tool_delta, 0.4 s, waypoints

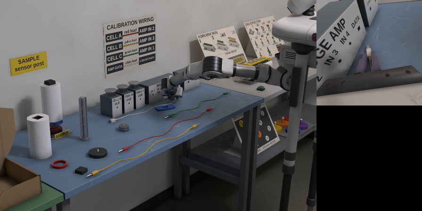R 95 892 2605, 22 56 80, 96 0 -27, 13. Base. Camera 1759, 0 34 94, 100 0 0

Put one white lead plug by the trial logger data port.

R555543489524498498487 B500500500
